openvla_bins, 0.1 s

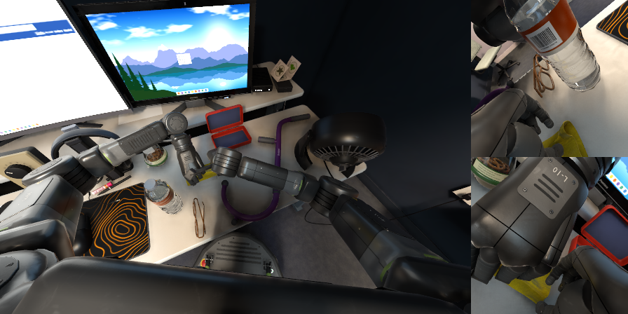R -76 49 634, 1 56 83, -39 -76 52, 14, tips 15 26 124, 15 67 125, 6 43 74, -10 40 66, -22 39 59. L -167 82 613, 0 54 84, -40 -77 50, 14, tips 15 -27 124, 15 -67 125, 7 -44 74, -10 -40 66, -22 -39 60. Base. Camera 584, -1 -55 -83

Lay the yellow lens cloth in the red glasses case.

126 129 131 129 127 127 37 128 128 128 128 128 128 128 128 128 128 128 128 128 128 128 127 129 131 128 127 127 36 128 128 128 128 128 128 128 128 128 128 128 128 128 128 128 128 128 128
